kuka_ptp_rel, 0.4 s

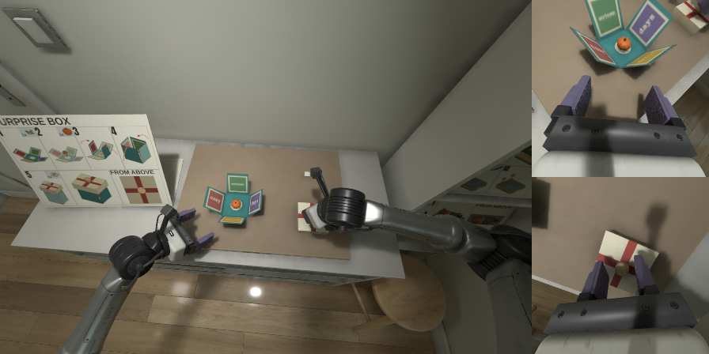R joints 50 47 -71 127 -132 84 50, 429 -159 77, 30 14 -94, 40 -91 0, 42. L joints -4 34 -13 127 -124 56 -24, 415 173 68, 52 -67 -53, -80 -61 0, 83. Torso joints 409. Base. Head -4 60. Camera 226 -5 661, 49 -3 -87, -7 -100 0

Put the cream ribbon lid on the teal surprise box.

R: PTP_REL {A1 -0.63, A2 -0.35, A3 -0.39, A4 -1.12, A5 -0.83, A6 -0.91, A7 -0.47}
R: GRIP(0.4)
